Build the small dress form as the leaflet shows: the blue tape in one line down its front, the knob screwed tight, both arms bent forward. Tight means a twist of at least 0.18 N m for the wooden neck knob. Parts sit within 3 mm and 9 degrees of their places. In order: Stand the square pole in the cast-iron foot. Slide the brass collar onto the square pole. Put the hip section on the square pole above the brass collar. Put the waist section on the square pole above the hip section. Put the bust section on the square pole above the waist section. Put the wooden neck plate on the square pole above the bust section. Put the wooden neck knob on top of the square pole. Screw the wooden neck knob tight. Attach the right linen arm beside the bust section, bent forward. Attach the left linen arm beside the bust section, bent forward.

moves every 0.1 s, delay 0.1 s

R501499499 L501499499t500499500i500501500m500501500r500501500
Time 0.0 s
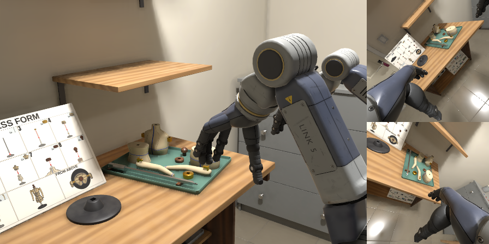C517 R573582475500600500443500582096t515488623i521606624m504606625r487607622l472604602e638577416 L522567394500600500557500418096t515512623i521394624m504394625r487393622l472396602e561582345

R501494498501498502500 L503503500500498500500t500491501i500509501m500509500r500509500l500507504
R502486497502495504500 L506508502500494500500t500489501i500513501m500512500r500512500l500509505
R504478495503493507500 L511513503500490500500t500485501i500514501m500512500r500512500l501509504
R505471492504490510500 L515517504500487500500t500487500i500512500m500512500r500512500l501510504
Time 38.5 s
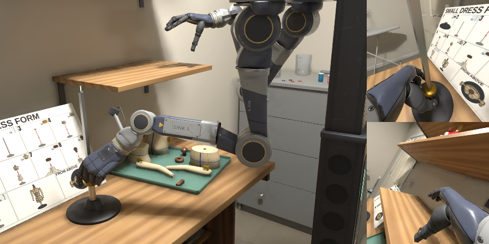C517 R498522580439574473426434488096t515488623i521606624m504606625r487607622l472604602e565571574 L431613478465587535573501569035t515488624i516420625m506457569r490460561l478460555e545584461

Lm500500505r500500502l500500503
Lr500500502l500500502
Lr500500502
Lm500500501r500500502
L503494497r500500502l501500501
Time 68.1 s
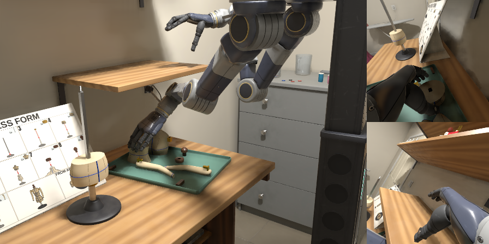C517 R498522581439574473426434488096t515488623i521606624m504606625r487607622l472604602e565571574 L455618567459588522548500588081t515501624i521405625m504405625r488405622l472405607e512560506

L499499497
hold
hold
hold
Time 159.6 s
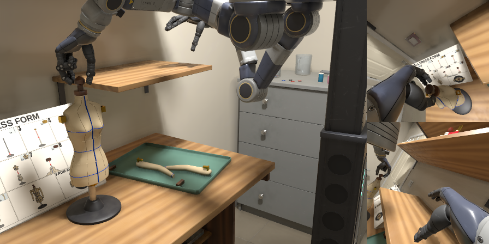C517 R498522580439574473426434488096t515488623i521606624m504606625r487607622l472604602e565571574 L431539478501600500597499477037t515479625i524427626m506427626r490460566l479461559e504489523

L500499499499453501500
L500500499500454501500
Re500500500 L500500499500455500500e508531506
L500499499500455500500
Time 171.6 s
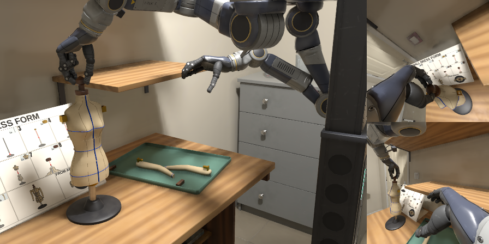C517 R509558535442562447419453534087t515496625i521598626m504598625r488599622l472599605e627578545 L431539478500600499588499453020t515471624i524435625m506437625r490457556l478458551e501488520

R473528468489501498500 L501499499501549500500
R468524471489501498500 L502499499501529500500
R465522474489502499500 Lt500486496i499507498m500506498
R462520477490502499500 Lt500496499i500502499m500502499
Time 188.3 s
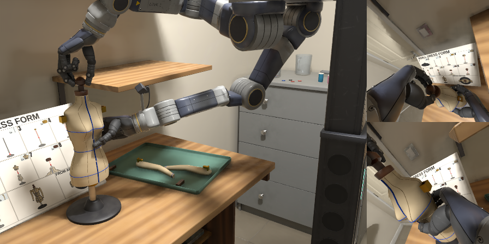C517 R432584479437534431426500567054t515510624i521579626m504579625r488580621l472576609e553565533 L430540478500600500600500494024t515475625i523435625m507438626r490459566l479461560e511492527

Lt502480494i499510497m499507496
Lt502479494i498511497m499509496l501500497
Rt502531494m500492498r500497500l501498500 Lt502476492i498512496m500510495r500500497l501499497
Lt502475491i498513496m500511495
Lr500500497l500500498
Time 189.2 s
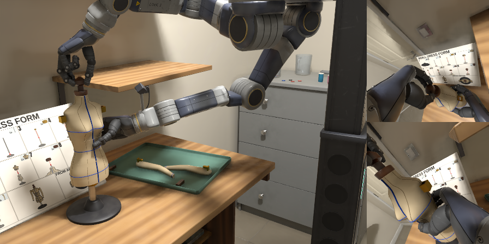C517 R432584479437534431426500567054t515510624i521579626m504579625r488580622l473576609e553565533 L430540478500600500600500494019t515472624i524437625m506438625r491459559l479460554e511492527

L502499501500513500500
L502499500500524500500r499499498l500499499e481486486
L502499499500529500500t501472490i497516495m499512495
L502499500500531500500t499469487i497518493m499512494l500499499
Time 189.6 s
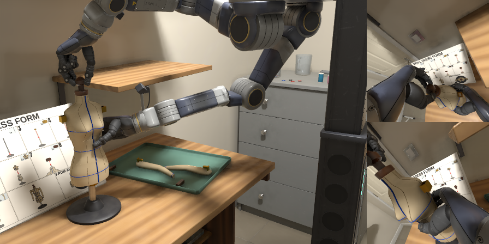C517 R432584480436534431426500568054t515510624i521579626m504579625r488580622l473576609e553565533 L430540478500600500594500465019t520472624i524436625m506440624r490458557l478459552e504487522

L502499501500531500500t497466486i497520493m500513494r500499499l500499499e476490480
L502499501500529500500i497521492
L503498501500518500500t493467486i497522492m501511495
L503498501501507500500t492467486
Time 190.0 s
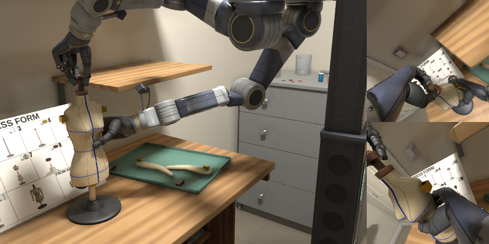C517 R432584480436535431427500568054t515510624i521579626m504578625r488580621l473576609e553565533 L430540477500600499574500432017t523470624i525435626m506442624r490457556l478458551e496484515

hold
Lt490467486
hold
Lt497476491i497517494m500507496
Lt498491498i499506499m500503499
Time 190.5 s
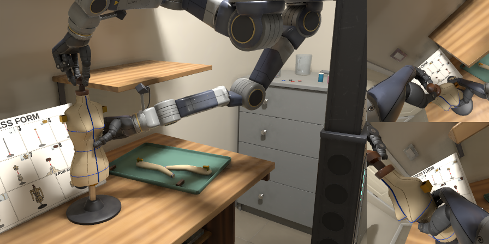C517 R432584480436534431427500568054t515510624i521579626m504578625r488580621l473576609e553565533 L430540478500600500573500431017t522470624i525435626m506442624r490457556l478458551e496484514

Lt501501500i500499500m500499500
L502499501t500502500i500498500m500498500
Lt500503500i500497500m500496500
Lt500503500i500496500m500496500
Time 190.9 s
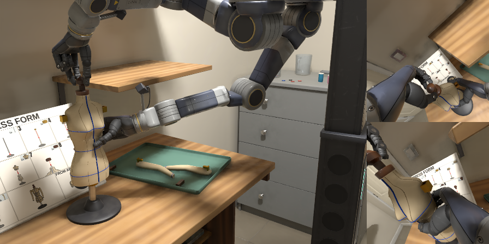C517 R432584480436534431426500568054t515510624i521579626m504579625r488580622l473576609e553565533 L430540478500600501572500431023t523473624i525432626m506439624r490457556l478458551e496484514

Lt496508500i499493499m500488500r500500503l501502502
Lt495506500i499495499m500487500r500501504l500501503
Lt494504500i499498500r500502507l501502506
Li499500500m500497501r500501504l500501503
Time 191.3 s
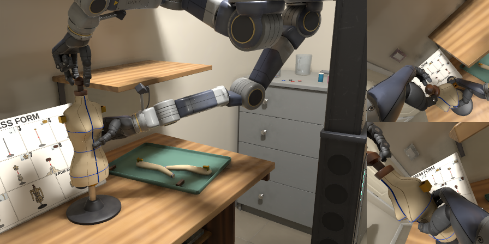C517 R432584479437534431426500567054t515510624i521579626m504579625r488580622l473576609e553565533 L430540478500600501572500431039t518480624i524426625m506426624r490458560l478460554e496484514

Lt497500500m500501501r500499504l501502503
Lr500500502l500501503
Lt499499500r500500502
Lm500501500
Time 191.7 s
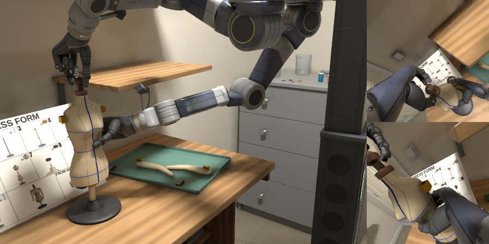C517 R432584479437534431426500567054t515510624i521579626m504579625r488580622l473576609e553565533 L430540478500600501573500431038t515480624i524427625m506427625r490459564l478461559e496484514

Lr500501501l500500501
Rl499498500 Lr500501501
Lr500501501
Lr500500501
Lr500500501
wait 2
R501499501499497500500 L502488500t500505500i500496500m500496500
R501499501499494500500 L501479498500499500500
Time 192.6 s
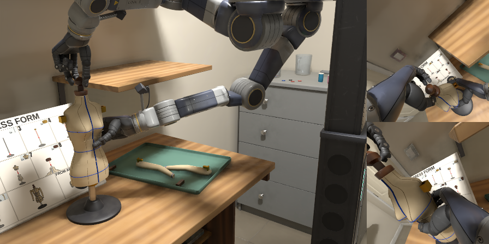C517 R432584479438534429425500566054t515510624i521579626m504579625r488580622l472576609e553565534 L430539478500600500573500431038t515480624i524426625m506427625r490460566l478461559e496483514

R502498501 L492485488501497499500m500496500
Rt501523497i500488499m500494499r500497500l500499500 L483498477503495497500e476499476
Rt500508500i500496500m500498500r500499500 L486515468506492496500e472504472
Rt500499500i500501500m500501500r500501500l500501500 L496527464507491495500e473510473
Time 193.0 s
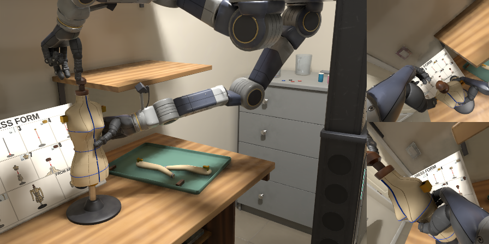C517 R432584480440534427423500564055t515510624i521580626m504579625r488580622l472576609e552565535 L425538469504600506578501437046t515484624i524423625m506423625r490460566l478461559e488483505

Rt500498500i500502500m500502500r500502500l500502500 L506534466508492495500e475514475
Rt501498500i500504500m500504500r500504500l500504500 L512535469508492495500e477515474
Rt501497500i500504500m500504500r500505500l500505500 L512538471508491494500e478518473
Rt501491500i500511500m500512500r500511500l500514499 L507540474508491494500e479522472
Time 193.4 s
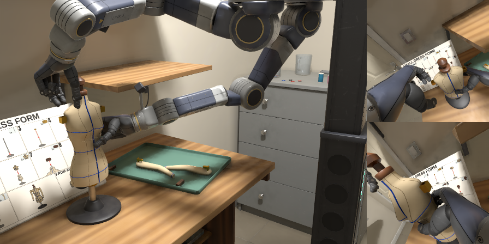C517 R432583479440534427423500563061t515507624i521583626m504582625r488584622l472580609e553565535 L429554455511598519585501448046t515484624i524423625m506423625r490460566l478461559e478489494

Rt500487500i500515500m500516500r500514500l500517497 L501542479508492495500e482523473
Rt500490500r500512500l500513497 L498542484507492495500e485523474
L498533491505494496500
Rl500502499 L500522497503496497500
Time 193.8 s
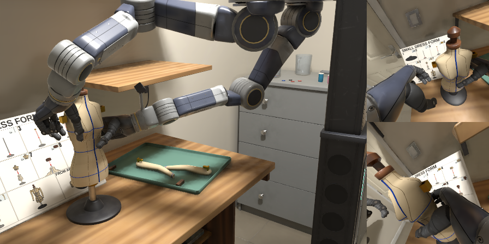C517 R432584479440534427423500564088t515495624i521598626m504598625r488598622l472597606e553565535 L428572448515594531591499458046t515484624i524423625m506423625r490460566l478461559e472499483

Rt500501500 L502510501502498499500
R503498503
R508495509 L502499500
R515492516
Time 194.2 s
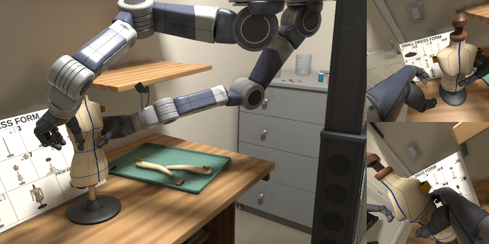C517 R433583481440534427423500564088t515496625i521598626m504598625r488598622l472598606e554567537 L429574448516593533591499459046t515484624i524423625m506423625r490460566l478461559e472501482

R520489522
R523487524
R521488521
R516491516
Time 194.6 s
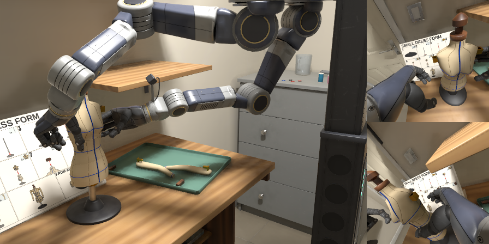C517 R441578491440534427423500564088t515496625i521598626m504598625r488598622l472598606e562573546 L429574448516593533591499459046t515484624i524423625m506423625r490460566l478461559e472501482

R509495509
hold
hold
hold
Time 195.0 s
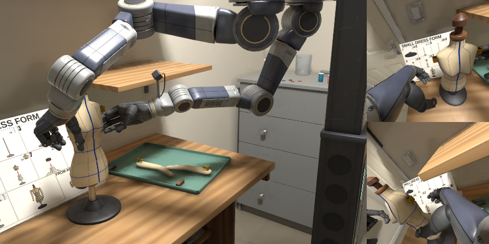C517 R443577493440534427423500564088t515496625i521598626m504598625r488599622l472598606e564574547 L429575448516593533591499459046t515484624i524423625m506423625r490460566l478461559e472501481

Rl500499501
Rt500499500i500501500r500499500
Rt500497499i501504499m501503500r500482498l501493503
Rt500494499i502506499m502505500r501452482l503468502
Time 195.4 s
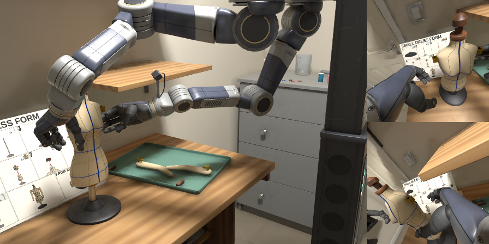C517 R443577493440534427423500564090t515495624i521600626m504599625r488594622l473596607e564574547 L429574448516593533591499459046t515484624i524423625m506423625r490460566l478461559e472501482

Rt500493499i503506499m502507500r502445457l507444482
Rr502462451l506450457
Rm501503500l503475455
Rl500496472
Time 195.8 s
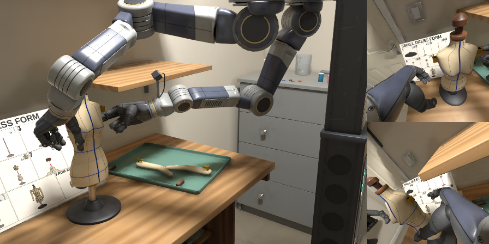C517 R443577493440534427423500564096t515488623i524604625m506606625r490540573l479537571e564574547 L429574448516593533591499459046t515484624i524423625m506423625r490460566l478461559e472501482

Rl500501491
Rr500500498l501499497
Rr500500498l501500498
Rr500500498
Rr500500498
Rl500501499
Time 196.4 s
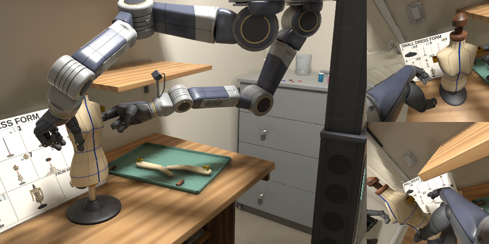C517 R443577493440534427423500564096t515488623i524604625m506606625r490540567l479539560e564574547 L429574448516593533591499459046t515484624i524423625m506423625r490460566l478461559e472501482

hold
Rr500501499
Rl500500499
hold
R504501502500501499500t500513502i500492501m500492500
R508505506500505497500t500517502i500488501m500488500
R513510510500509494500t500515501i500490500m500489500
R516516512500512491500t500510500m500488500
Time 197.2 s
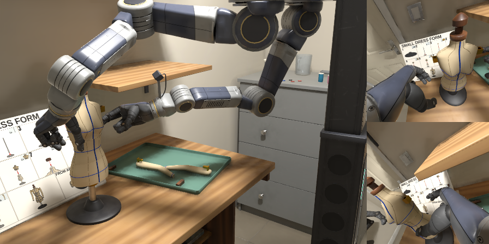C517 R445580496437537432428504569076t515503625i524592627m506595625r490540567l479539559e566576546 L429574448516593533591499459046t515484624i524423625m506423625r490460566l478461559e472501482

R517520514500515489500t500509500i500494499m500488500
R517523514499515489500t500513500i500490500m500488500e504502497
R516525515499515489500i500489500m500488500 L501499501
R516526516500515488500t500502500i500490500m500495500
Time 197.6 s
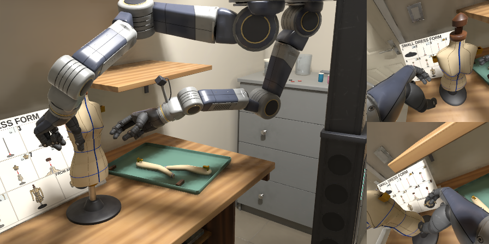C517 R452591503430548447447515583052t515515625i524583626m506581626r490540567l479539559e570577545 L429574448516593533591499459046t515484624i524423625m506423625r490460566l478461559e472501482

R518525515500514487500t500502500i500496500m500495500
R520523515500514487500i500495500
R521521516501514488500t500506499m500496499r500500499
R521519517501514487500t500501500m500499500
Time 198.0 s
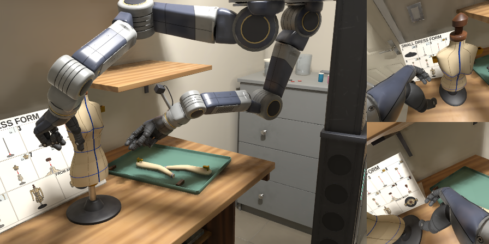C517 R460602511431562463469522593044t515518625i524576626m506576625r490540566l479539559e571577543 L429574448516593533591499459046t515484624i524423625m506423625r490460566l478461559e472501482

R521517517501513487500
R521515517501513487500
R521514519502513487500
R521512519502513487500
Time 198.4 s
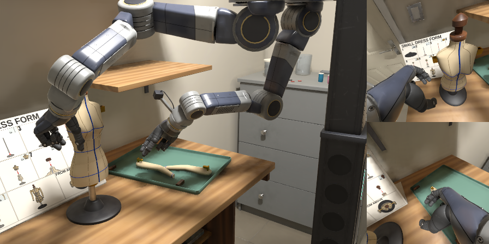C517 R469610520439576478493523597043t515517625i524576626m506576625r490540566l479539559e570577541 L429574448516593533591499459046t515484624i524423625m506423625r490460566l478461559e472501482

R519511520501513486500
R515510522500513486500
R511512523499513487500
R507513524498514487500
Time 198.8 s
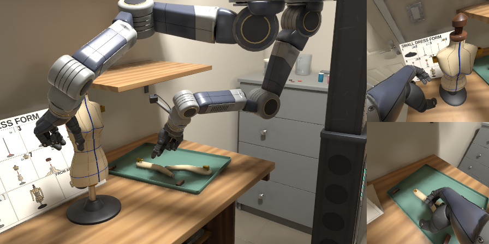C517 R475615530452587489518521596043t515517625i524576626m506576625r490540566l479539559e566575540 L429574448516593533591499459046t515484624i524423625m506423625r490460566l478461559e472501482

R501515525497513487500
R494517525496512487500
R491517521496510489500
R491513516496508492500
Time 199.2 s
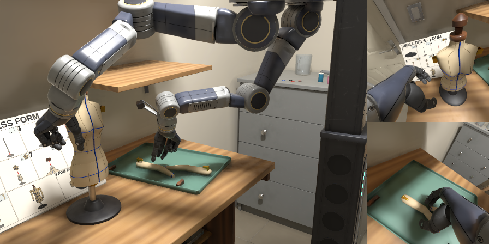C517 R473623540468594493539520590043t515517625i524576626m506576625r490540566l479539559e555568539 L429574448516593533591499459046t515484624i524423625m506423625r490460566l478461559e472501482

R495508510497505496500
R499502505
R502500502500500500500
hold
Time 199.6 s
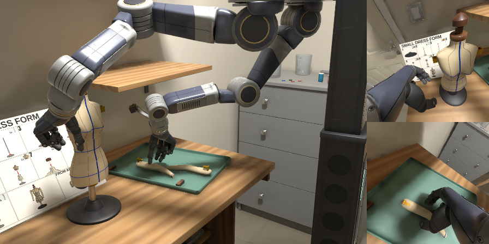C517 R472626543472595491544521588043t515517625i524576626m506576625r490540566l479539559e551565539 L429574448516593533591499459046t515484624i524423625m506423625r490460566l478461559e472501482

R501499500
hold
hold
hold
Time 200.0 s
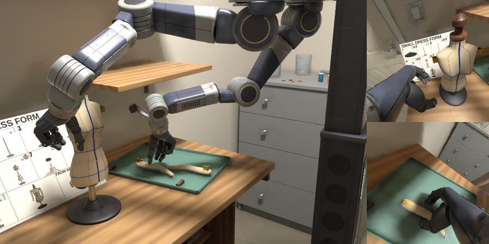C517 R471626543472596492544521588043t515517625i524576626m506576626r490540566l479539559e550564539 L428574448516593533591499459046t515484624i524423625m506423625r490460566l478461559e472501482

hold
R503506500
R503514500
R502516500
R501513500
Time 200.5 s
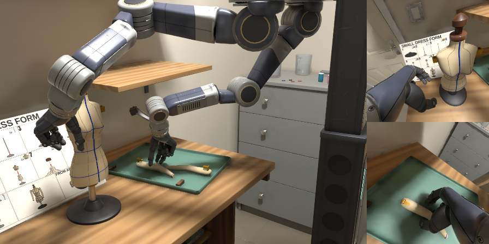C517 R472630543472596492544521588043t515517625i524576626m506576626r490540566l479539559e550564539 L429574448516593533591499459046t515484624i524423625m506423625r490460566l478461559e472501482

R502507500
hold
Rt500506500i500494500m500496501
hold
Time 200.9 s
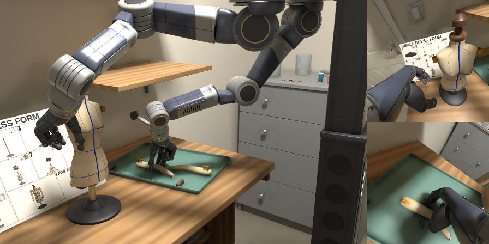C517 R472632543471596492544520588043t515517625i524575626m507575625r490540566l479539559e550564539 L429574448516593533591499459046t515484624i524423625m506423625r490460566l478461559e472501482

R501502499499501500500i500494500
Rt500506499i500494499m500496500
Rt500505499i500494499m500495500
Rt500505500i500494500
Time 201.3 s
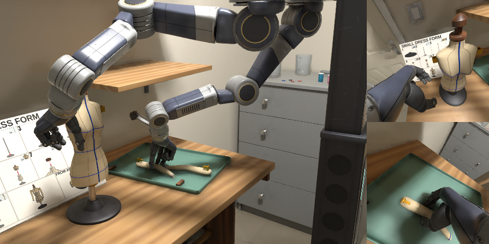C517 R472632543472596492544520587030t515525624i524567625m507572625r490540566l479539559e549563538 L429574448516593533591499459046t515484624i524423625m506423625r490460566l478461559e472501482

Rt500503500m500496500
R502501500t500503500i500501500m500496500
Rt500499500m500496501
Rm500496501
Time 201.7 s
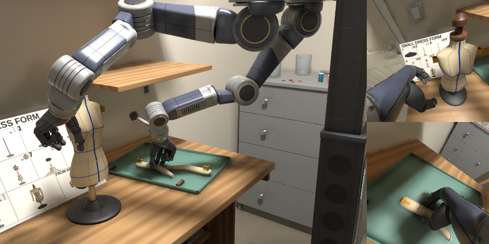C517 R472632542472596492544521587023t515528624i524565625m507566625r490540566l479539559e549563538 L429574448516593533591499459046t515484624i524423625m506423625r490460566l478461559e472501482

Rm500496501
Rm500495500
Rt500501500m500499500
Rt500507499i500498500m499498499
